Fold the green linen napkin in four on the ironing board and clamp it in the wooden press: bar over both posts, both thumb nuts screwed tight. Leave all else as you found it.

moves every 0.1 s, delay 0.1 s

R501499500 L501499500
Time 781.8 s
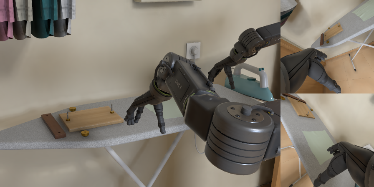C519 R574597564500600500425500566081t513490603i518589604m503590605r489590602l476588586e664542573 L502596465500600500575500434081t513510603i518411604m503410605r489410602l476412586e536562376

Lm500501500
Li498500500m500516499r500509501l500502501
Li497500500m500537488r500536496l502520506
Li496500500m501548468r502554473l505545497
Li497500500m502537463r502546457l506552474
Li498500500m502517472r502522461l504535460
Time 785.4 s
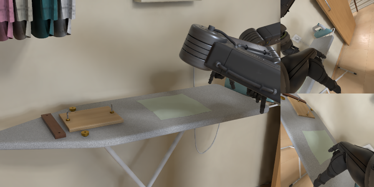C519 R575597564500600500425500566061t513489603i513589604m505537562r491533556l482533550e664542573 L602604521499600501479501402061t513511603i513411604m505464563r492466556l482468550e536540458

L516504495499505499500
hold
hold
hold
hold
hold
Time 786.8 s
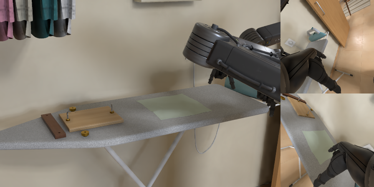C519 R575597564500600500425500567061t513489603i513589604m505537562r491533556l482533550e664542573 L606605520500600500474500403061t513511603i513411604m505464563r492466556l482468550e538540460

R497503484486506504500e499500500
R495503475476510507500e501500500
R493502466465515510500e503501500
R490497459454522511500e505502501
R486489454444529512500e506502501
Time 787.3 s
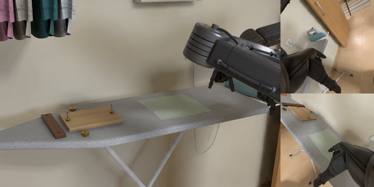C519 R572598553487593465436519574061t513489603i513589604m505537562r491533556l482533550e665543573 L607605520500600500474500403061t513511603i513411604m505464563r492466556l482468550e538540460

R482479453434536512500e506503501
R478466457425543510500e509505502
R473454467416549508500e509505502
R470444484407555504500e509506502
R469439507400559501500e510506502
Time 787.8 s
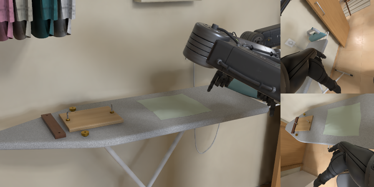C519 R561583536439521423471584546061t513489603i513589604m505537562r491533556l482533550e668544573 L607605520500600500474500403061t513511603i513411604m505464563r492466556l482468550e538540460

R471440532394562498500e511507502
R476449556389564496500
R485464575385564496500
R496483588384564498500
R509505593385564500500
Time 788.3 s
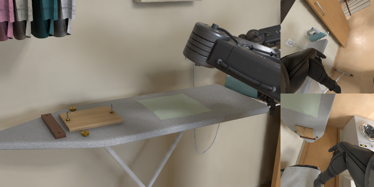C519 R551562556406469512468573440061t513489603i513589604m505537562r491533556l482533550e671545574 L607605520500600500474500403061t513511603i513411604m505464563r492466556l482468550e538540460

R523525590388565502500e510508501
R535542580394565504500e511507501
R545553565402566505500e509504500
R551558547411565506500e508504500
R554559531421564505500e507503500
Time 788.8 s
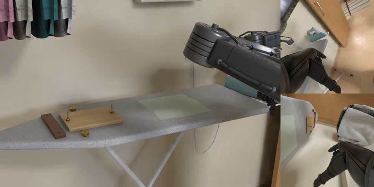C519 R563578592456552573410472466061t513489603i513589604m505537562r491533556l482533550e676548574 L607605520500600500474500403061t513511603i513411604m505464563r492466556l482468550e538540460

R553555516432561503500e505503500
R551548505443556501500e504502500
R546540497453550499500e503501500
R539531492463542497500
R531523490472533497500
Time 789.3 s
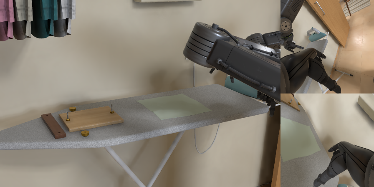C519 R585600596494597522425481564061t513489603i513589604m505537562r491533556l482533550e680549574 L607605520500600500474500403061t513511603i513411604m505464563r492466556l482468550e538540460

R522515491480523497500
R513508494488514498500
R506503496
hold
hold
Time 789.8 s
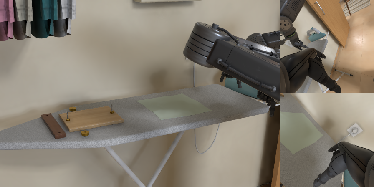C519 R592605594499600500445500583061t513489603i513589604m505537562r491533556l482533550e681550574 L607605520500600500474500403061t513511603i513411604m505464563r492466556l482468550e538540460

hold
hold
hold
R500499498
R500498497
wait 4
B504501499
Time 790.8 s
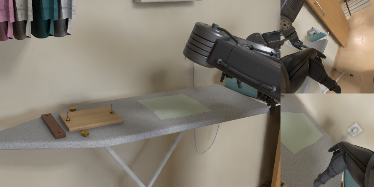C519 R592605593500600500445500583061t513489603i513589604m505537562r491533556l482533550e681550574 L607605520500600500474500403061t513511603i513411604m505464563r492466556l482468550e538540460

B513504497
B523507495
R497501500500500499500 B531509492
B539511490
R500500500 B545513489
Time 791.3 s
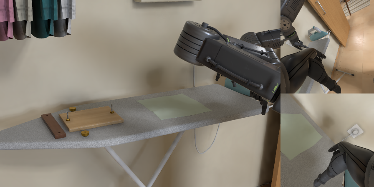C519 R586605598500600500446500584061t513489603i513589604m505537562r491533556l482533550e674550578 L599605524500600500473500404061t513511603i513411604m505464563r492466556l482468550e529540466

B550514488
B553514487
B554515487
B553515488
B550514488
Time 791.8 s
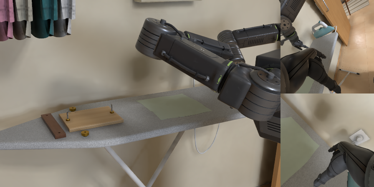C519 R567605614500600500450500587061t513489603i513589604m505537562r491533556l482533550e655550589 L577605539500600500468500405061t513511603i513411604m505464563r492466556l482468550e505540484

B546513489
B540511490
B532509492
L501499498 B523507495
B514504497
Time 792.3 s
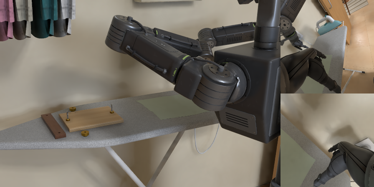C519 R551605628500600500454500589061t513489603i513589604m505537562r491533556l482533550e637550600 L558605554500600500465500407061t513511603i513411604m505464563r492466556l482468550e483540502

hold
hold
R499499497500493500500t500501500i500499500 L500500501500504500500t500499500i500501500 B500500500
R494501496500486500500t500506501i500494501 L497502504500508500500t500494501i500506501
R488503495500476500500t500511501i500489501 L494503508500513500500t500489501i500511501
